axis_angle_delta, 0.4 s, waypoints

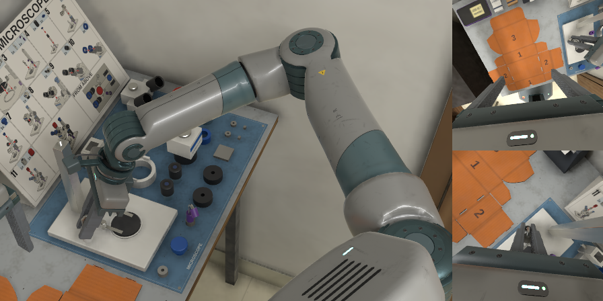R 660 -206 858, 27 33 -91, 78 -63 0, 14. L 586 32 1093, 0 0 -100, 0 -100 0, 128. Base. Camera 31 258 1969, 35 -54 -77, -84 -55 0

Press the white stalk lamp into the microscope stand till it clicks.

right position: 0.2 0.1 -1.6; rotation: -0.97 0.26 0.00 0.2; gripper: 0.0
left position: 0.2 0.0 -0.1; rotation: 0.12 0.99 0.06 0.2
base: 0.0 0.0 0.0
